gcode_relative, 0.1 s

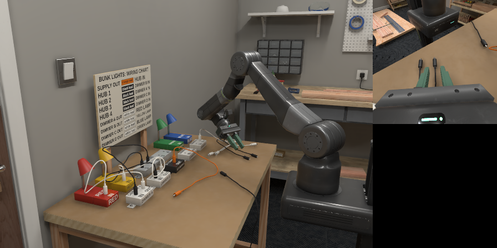R 413 -256 49, -67 45 -59, 56 83 0, 27. Base. Camera 81 1183 567, 37 -89 -27, -92 -38 -1

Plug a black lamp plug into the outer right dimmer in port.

G91 G1 X-7.5 Y4.3 Z-3.9
